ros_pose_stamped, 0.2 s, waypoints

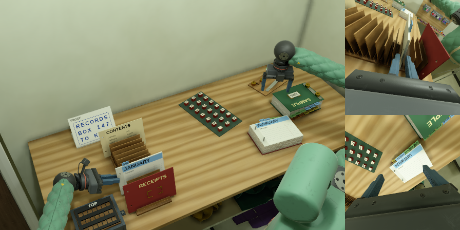R 550 -571 258, 0 0 -100, -75 -66 0, 102. L 746 217 109, -35 -87 -33, -93 30 21, 15. Base. Camera -101 680 1388, 52 -49 -70, -68 -73 -1
right_pose: {position: {x: 0.5499, y: -0.5711, z: 0.2582}, orientation: {x: -0.912, y: 0.409, z: 0.000, w: 0.002}}
right_gripper: {position: 0.1023}
left_pose: {position: {x: 0.7459, y: 0.2168, z: 0.1088}, orientation: {x: 0.530, y: -0.621, z: 0.266, w: 0.512}}
left_gripper: {position: 0.0152}
base: {forward: 0.0000, left: 0.0000, turn_left: 0.000}

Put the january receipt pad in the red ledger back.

right_pose: {position: {x: 0.5496, y: -0.5709, z: 0.2583}, orientation: {x: -0.912, y: 0.409, z: 0.000, w: 0.002}}
left_pose: {position: {x: 0.7406, y: 0.2042, z: 0.1035}, orientation: {x: 0.530, y: -0.621, z: 0.267, w: 0.512}}
base: {forward: 0.0001, left: 0.0001, turn_left: 0.000}
